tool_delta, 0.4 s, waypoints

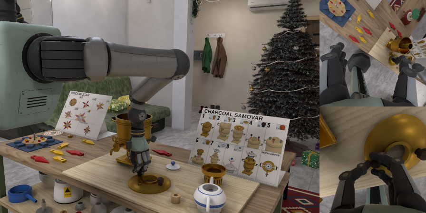R -84 479 1103, 2 100 -1, 69 -2 -72, 20, tips 0 -13 143, 23 1 141, 0 25 148, -23 1 141. L -561 6 1260, 29 90 32, 95 -30 -1, 126, tips 0 76 145, 23 -74 147, 0 -74 147, -23 -74 147. Base. Camera 536, 0 19 98, 100 -1 0

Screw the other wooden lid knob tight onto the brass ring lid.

R504503501500500598485t500519491i500501501m500472490r500501501 L500500500500500500500 B500500500
